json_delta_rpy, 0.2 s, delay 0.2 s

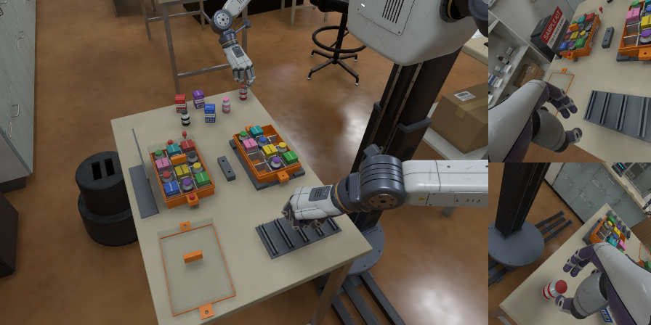R 306 -386 76, 0 2 -100, -21 98 2, 39, tips 15 19 124, 24 74 125, 7 74 126, -10 40 66, -21 39 59. L 471 276 153, 0 0 -100, -68 74 0, 23, tips 15 -28 124, 24 -66 126, 6 -66 125, -10 -41 66, -21 -39 59. Base. Camera 770 578 761, -30 -62 -72, -90 43 0

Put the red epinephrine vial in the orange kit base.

{"right": {"position": {"x": 0.0, "y": -0.2, "z": -7.9}, "grip": 0.30, "thumb": {"thumb_x": -0.1, "thumb_y": 4.9, "thumb_z": 0.0}, "index": {"index_x": 0.0, "index_y": -5.0, "index_z": -0.1}, "middle": {"middle_x": 0.0, "middle_y": -5.9, "middle_z": 0.0}}}
